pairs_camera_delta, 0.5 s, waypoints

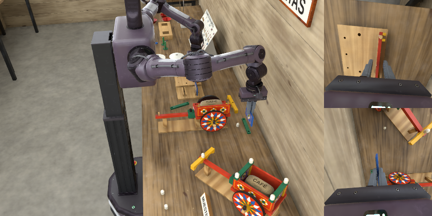R 397 14 1397, 5 78 62, -100 9 -2, 5. L 221 -261 2034, 5 78 62, 100 -8 2, 30. Base. Camera 1153, -5 -78 -62

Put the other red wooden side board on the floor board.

R: position x=+0 y=+0 z=+0 rotation rx=+0.1 ry=+0.0 rz=+0.0 grip=-5 | L: position x=+1 y=+5 z=+4 rotation rx=-0.4 ry=+0.2 rz=-0.2 grip=-30 | base forward=+0 left=+0 turn_left=+0.0
